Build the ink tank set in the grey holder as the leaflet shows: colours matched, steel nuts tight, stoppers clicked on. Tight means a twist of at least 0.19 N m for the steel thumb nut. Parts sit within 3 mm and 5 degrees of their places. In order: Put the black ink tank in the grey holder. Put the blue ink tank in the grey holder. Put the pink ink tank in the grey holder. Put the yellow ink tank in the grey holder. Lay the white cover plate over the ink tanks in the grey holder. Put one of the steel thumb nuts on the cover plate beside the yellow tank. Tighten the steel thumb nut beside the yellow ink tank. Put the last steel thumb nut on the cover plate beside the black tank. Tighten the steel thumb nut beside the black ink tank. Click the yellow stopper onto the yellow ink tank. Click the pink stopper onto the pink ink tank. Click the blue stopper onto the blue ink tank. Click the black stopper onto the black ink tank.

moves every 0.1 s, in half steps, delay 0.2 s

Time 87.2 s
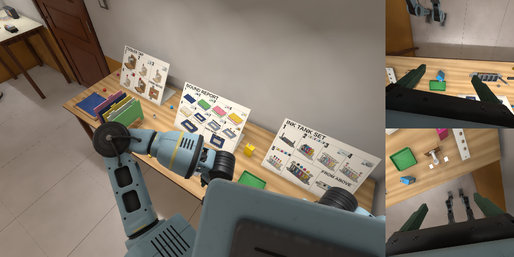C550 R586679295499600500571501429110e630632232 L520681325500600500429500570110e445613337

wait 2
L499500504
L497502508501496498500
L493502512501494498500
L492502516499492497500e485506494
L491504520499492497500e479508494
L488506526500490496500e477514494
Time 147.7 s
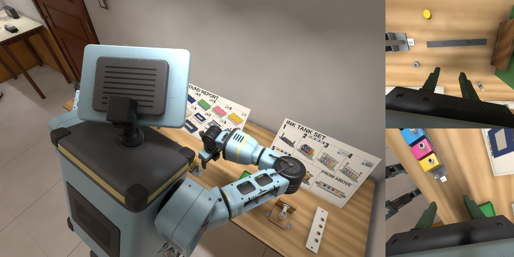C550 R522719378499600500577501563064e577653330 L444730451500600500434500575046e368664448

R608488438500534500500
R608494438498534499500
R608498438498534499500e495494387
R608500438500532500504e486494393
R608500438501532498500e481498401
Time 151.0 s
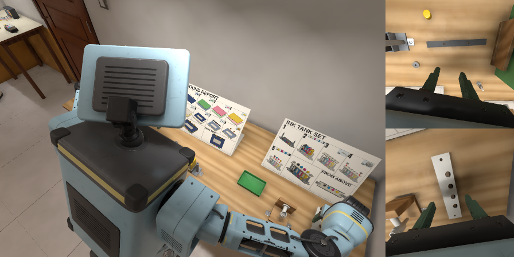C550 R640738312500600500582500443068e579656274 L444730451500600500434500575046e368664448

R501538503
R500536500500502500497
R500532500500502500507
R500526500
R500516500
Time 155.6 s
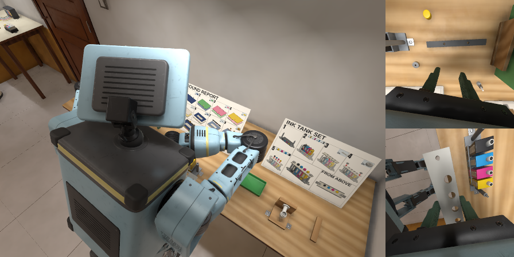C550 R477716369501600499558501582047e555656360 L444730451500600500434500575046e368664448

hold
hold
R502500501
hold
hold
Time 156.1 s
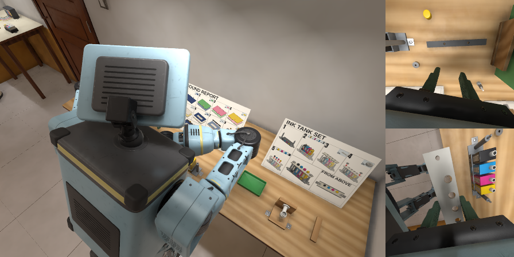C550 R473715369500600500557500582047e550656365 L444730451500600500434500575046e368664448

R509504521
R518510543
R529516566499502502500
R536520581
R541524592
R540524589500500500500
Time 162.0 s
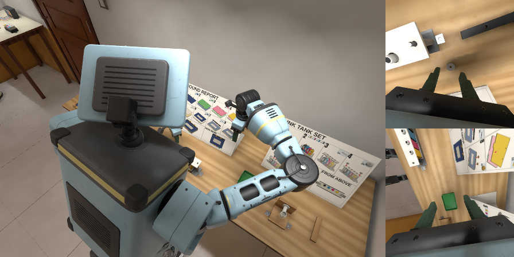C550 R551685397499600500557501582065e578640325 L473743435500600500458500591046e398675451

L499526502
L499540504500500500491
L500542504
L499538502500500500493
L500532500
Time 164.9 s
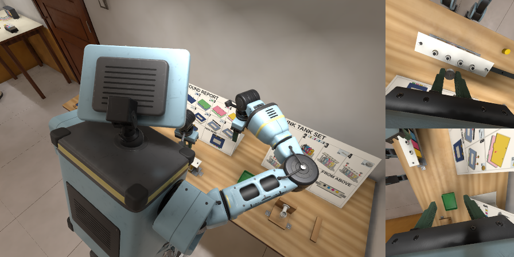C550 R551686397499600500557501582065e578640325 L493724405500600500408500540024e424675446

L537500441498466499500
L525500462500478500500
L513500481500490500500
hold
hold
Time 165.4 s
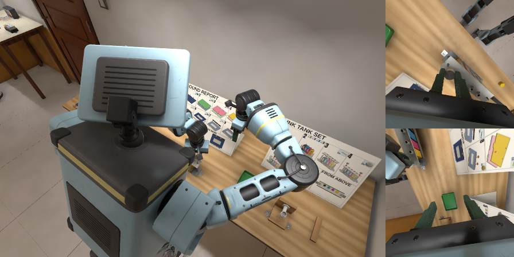C550 R551685397499600500557501582065e578640325 L504722389499600500400499510024e443678435

hold
hold
hold
L500504500
L500510500
L502512501
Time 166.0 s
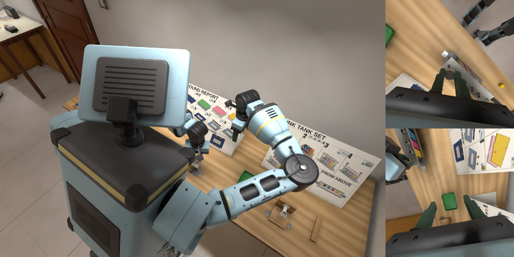C550 R551685397499600500557501582065e578640325 L504722388500600500400500509024e443679434

L503512499
L503512499
L503512499
L503510499
L501510498
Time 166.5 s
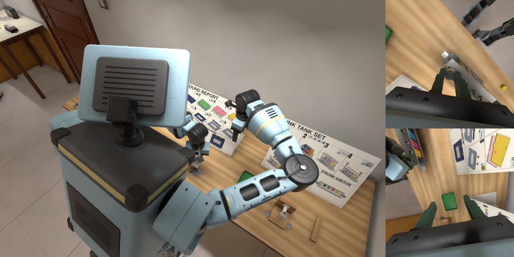C550 R551685397499600500557501582065e578640325 L505726388500600500400500509024e443680434

L500510500
L500512500
L500512500
L500512500
L500512500e499498502
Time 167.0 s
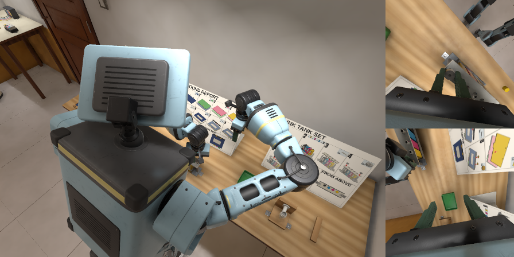C550 R551685397499600500557501582065e578640325 L505729388500600500400500510024e443681433

L500516500500498500500
L500500500500500500500
hold
hold
hold
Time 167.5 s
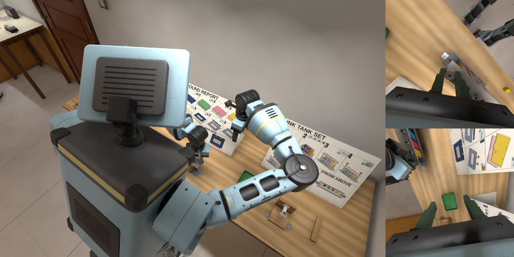C550 R551686397499600500557501582065e578640325 L505729388500600500400500510024e443681434

hold
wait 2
L501496498500498500500
L501498496
L501504498
L500510500
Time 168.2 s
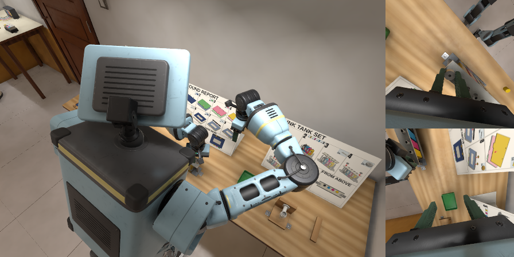C550 R551685397499600500557501582065e578640325 L505729388500600500400500509024e443681434

L500512500
L500512500
L498510499
L498510499
hold
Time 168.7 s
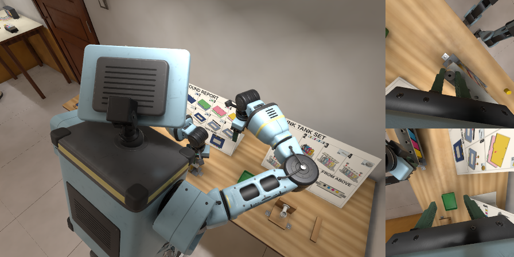C550 R551685397499600500557501582065e578640325 L505731388500600500400500509024e443682433

L500500500
hold
hold
hold
hold
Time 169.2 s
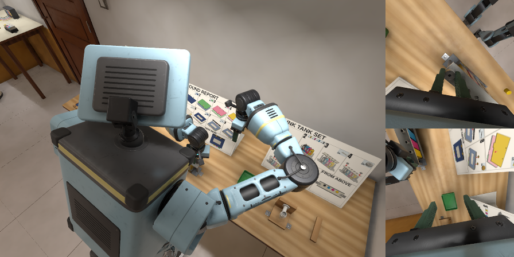C550 R551686397499600500557501582065e578640325 L505731388500600500400500509024e443682433

hold
L498500499500526500500
L498500499500554500500
L498500499500580500500
L498500499500596500500
L498500499501602498500e505472508
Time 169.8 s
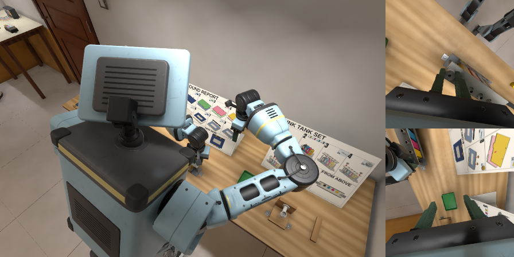C550 R551685397499600500557501582065e578640325 L505731388500600500404500527024e443681433

L498500499501604498500
L498500499501604498500
L498500499500604500500
L498500499500604500500e504476506
L498500499501604498500
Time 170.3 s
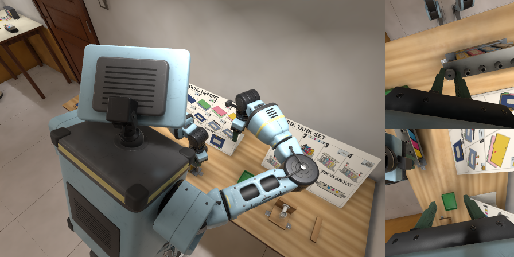C550 R551685397499600500557501582065e578640325 L505731388500600500464500593024e444675435

L498500499501604498500
L498500499500604500500
L498500499500604500500e505478504
L498500499501604498500
L498500499501604498500
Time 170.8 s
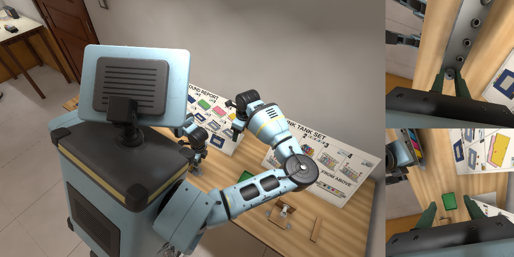C550 R551685397499600500557501582065e578640325 L505731388500600500556500583024e445670436

L498500499501604498500
L498500499501604498500e504480501
L498500499501604498500
L498500499501604498500
L498500499499604497500
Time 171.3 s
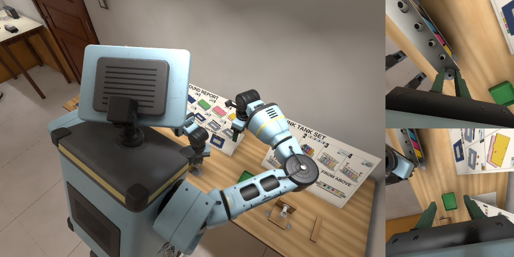C550 R551685397499600500557501582065e578640325 L505731388500600500600500501024e447665437

L498500499499604497500
L498500499499604497500e504484500
L498500499501604498500
L498502499501604498500
L498502499499604497500
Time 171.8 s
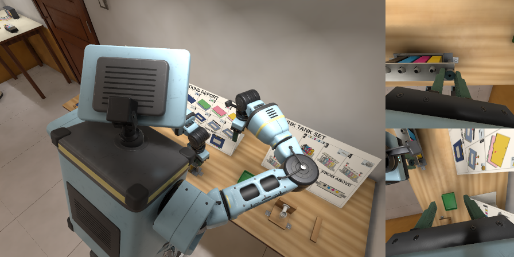C550 R551685397499600500557501582065e578640325 L505731388499600500558500418024e448661437

L499502497498602499500
L499502497500586500500e505486498
L499502497500566500515
L499502497500538500507
L498500499500514500500
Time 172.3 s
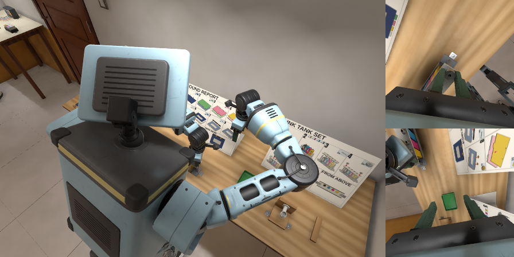C550 R551685397499600500557501582065e578640325 L505731388500600500471500404024e448658437

hold
L502500501500496500500
L502500501500472500500
L500500500500444500500
L499500502499418502500
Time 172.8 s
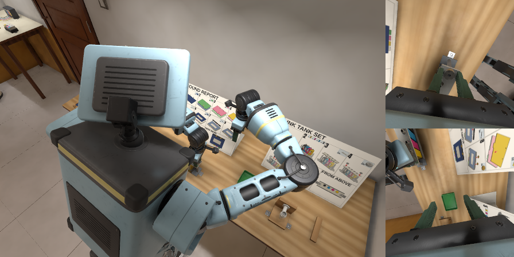C550 R551685397499600500557501582065e578640325 L505731388499600500456500410031e449658436

L500500500499400502500e497508501
L502500501500392500500
L500500500500392500500
L500500500499392502500
L500500500499390502500e498510499
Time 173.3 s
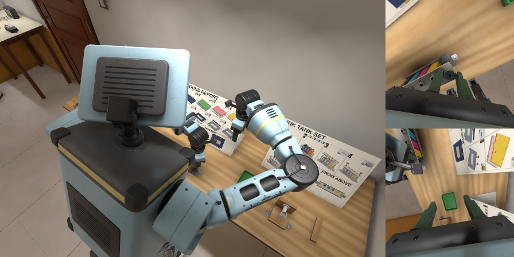C550 R551685397499600500557501582065e578640325 L505731388500600500530500405031e448660437

L500500500499390502500
L499500502501392503500
L500502500501392503500
L501500498499390502500e498512499
L500500500499390502500
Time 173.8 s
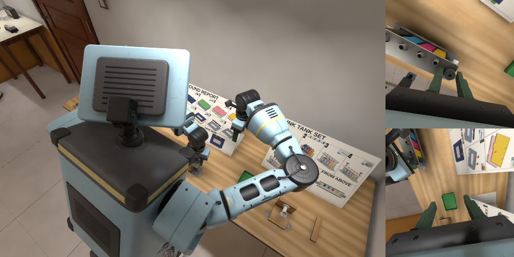C550 R551685397499600500557501582065e578640325 L505731388500600500597500475031e447664437

L499500502499390502500
L500500500499390502500
L500500500499392502500e497514497
L502500501499392502500
L502500501499390502500
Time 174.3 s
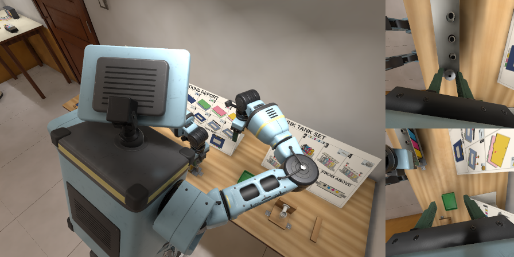C550 R551685397499600500557501582065e578640325 L505731388500600500565500576031e445669436

L498502499499390502500
L500500500501392503500e497518497
L500500500501392503500
L502500501500390500500
L500500500500390500500e493522495
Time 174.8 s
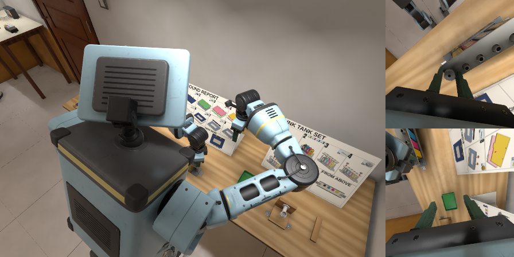C550 R551685397499600500557501582065e578640325 L505731388499600500470500595031e444675435

L499500502499390502500
L500500500499392502500
L500500500499392502500
L500500500499392502500e497524490
L500502500499392502500
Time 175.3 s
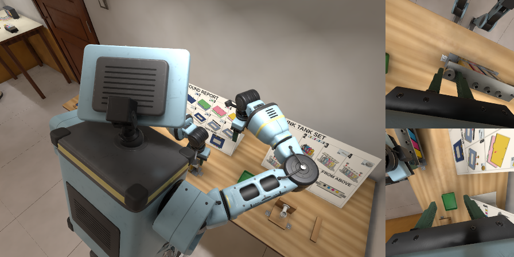C550 R551685397499600500557501582065e578640325 L505731388500600500406500535031e443680434

L500500500500408500500
L500500500500430500500
L500500500500462500500
L500500500500486500500
hold
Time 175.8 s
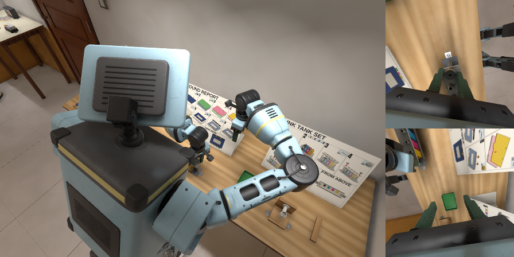C550 R551685397499600500557501582065e578640325 L505731388500600500413500450031e442687431

L500500500502500501488
hold
hold
hold
L502500501500500500494
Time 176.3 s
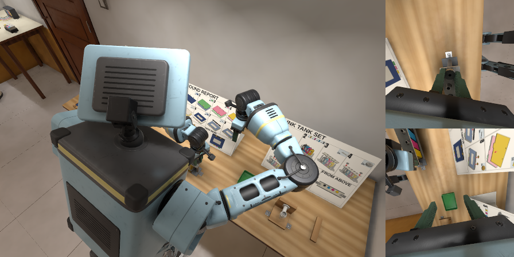C550 R551685397499600500557501582065e578640325 L505731388500600501417500445023e442688430

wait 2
L502500501498528499500e502486507
L502500501498558499500
L500500500501582498500
L500500500501600498500
L501500498501608498500e506468513
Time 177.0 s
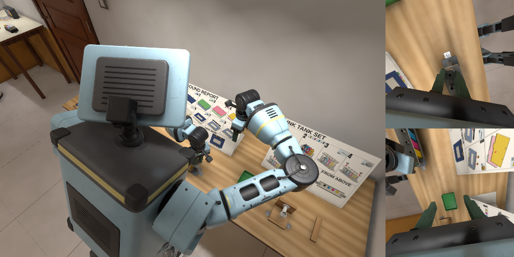C550 R551685397499600500557501582065e578640325 L505731388499600500405499469023e442685432

L501500498501608498500
L499500497501608498500
L498500499501610498500
L498500499500610500500
L498500499500608500500e505472508
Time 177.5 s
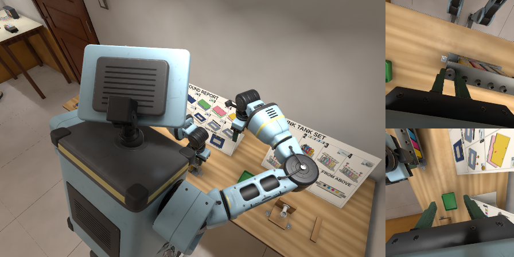C550 R551685397499600500557501582065e578640325 L506731388500600501422500563023e444678434

L498500499500608500500
L498502499501608498500
L496502499501608498500
L496502500500610500500e502476505
L497502501500610500500
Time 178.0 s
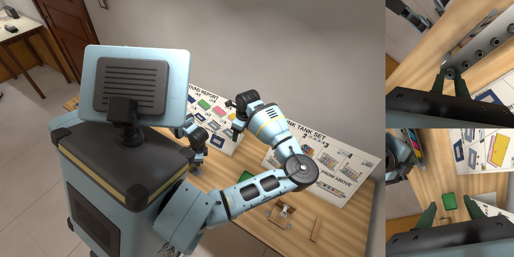C550 R551685397499600500557501582065e578640325 L506731388500600500511500599023e445672436

L497502501500608500500
L497502501501608498500
L497502501501608498500
L497502501501608498500e504478501
L497502501501608498500
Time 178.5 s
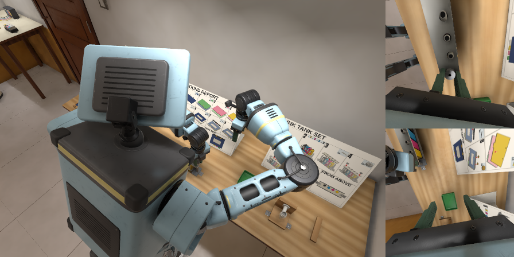C550 R551685397499600500557501582065e578640325 L506731388500600499594500534023e446667437

L499502502501608498500
L499502502501608498500
L499502502501610496500
L499502502501608496500e504484501
L499502502499608497500
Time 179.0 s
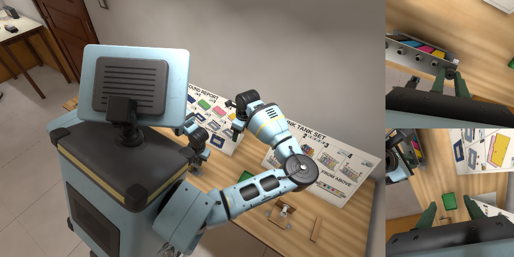C550 R551685397499600500557501582065e578640325 L505731388499600500585501447023e447663436

L500502500499608497500
L500502500499608497500
L500502500501606498500e504486500
L500502500501592498500
L501502498499570497514
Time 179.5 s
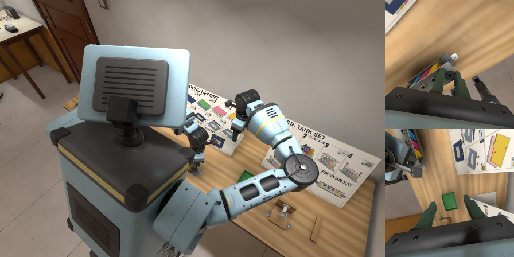C550 R551685397499600500557501582065e578640325 L505731388499600500491500400023e448659437

L501502498498540499508
L501500498500514500500
hold
L500500500500496500500
L500500500500472500500
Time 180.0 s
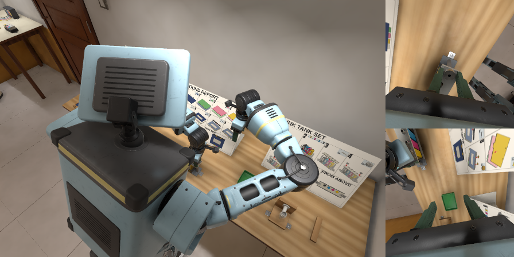C550 R551685397499600500557501582065e578640325 L505732388499600500459500409031e448658437

L499500502500444500500
L500500500499418502500e497504501
L500500500499400502500
L500500500499394502500
L500500500499392502500
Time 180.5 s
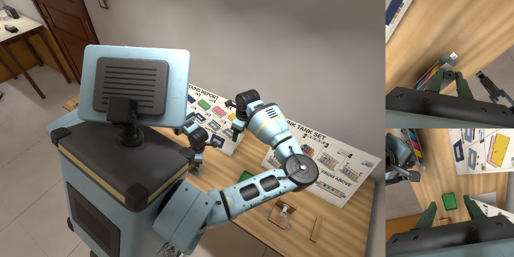C550 R551685397499600500557501582065e578640325 L505732388499600500504500400031e448659437

L502500501501390503500e498508499
L500500500501390503500
L500500500501390503500
L500502500499390502500
L499500502500390500500e496512500
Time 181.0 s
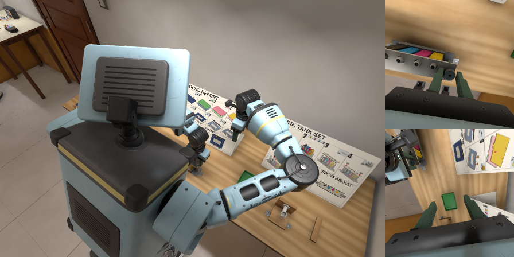C550 R551685397499600500557501582065e578640325 L505731388499600500587500450031e447662437

L500500500499392502500
L500500500499392502500
L500502500501390503500e498516499
L500500500501390503500
L500498500499392502500
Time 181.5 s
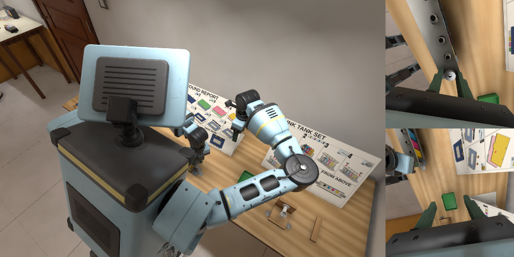C550 R551685397499600500557501582065e578640325 L505732388500600500583500556031e446667437

L500500500499390502500e494516498
L500500500499390502500
L500500500499390502500
L500502500499392502500
L502500501501392503500e498518495
